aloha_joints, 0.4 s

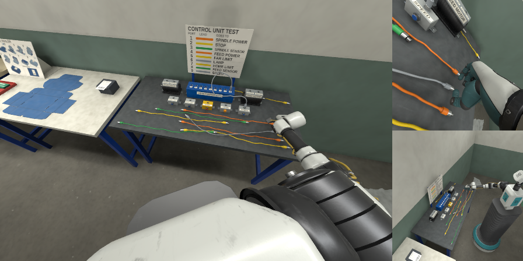R joints -4 51 71 25 -43 27, 361 -674 50, -11 -18 -98, 85 -52 0, 16, tips 17 25 106, 17 69 107, 6 44 74, -10 40 66, -22 39 60. Torso joints 438. Base. Head -18 55. Camera 59 -30 730, 54 -18 -82, -32 -95 0
[-0.075, 0.890, 1.232, 0.439, -0.753, 0.476, 0.17, 0.017, 0.025, 0.106, 0.017, 0.069, 0.107, 0.006, 0.044, 0.074, -0.010, 0.040, 0.066, -0.022, 0.039, 0.060, 0.438, 0.000, 0.000, 0.000, -0.323, 0.959]

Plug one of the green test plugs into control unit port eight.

[-0.169, 1.011, 1.360, 0.506, -0.798, 0.575, 0.11, 0.018, 0.030, 0.105, 0.018, 0.064, 0.106, 0.006, 0.043, 0.073, -0.010, 0.040, 0.065, -0.021, 0.039, 0.059, 0.438, 0.000, 0.000, 0.000, -0.324, 0.959]
